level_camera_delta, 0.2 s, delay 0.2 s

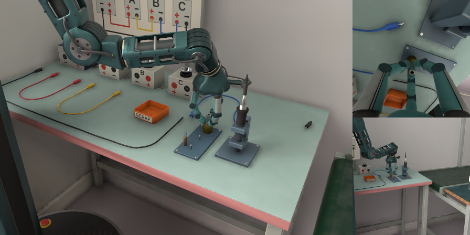R 101 473 801, 1 100 0, -64 0 -77, 9, tips 0 -11 152, 12 7 152, -12 7 152. Camera 1320, 1 51 86, 100 -2 0

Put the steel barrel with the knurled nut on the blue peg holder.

R500485500500500500506t500497499i503502500m497502500
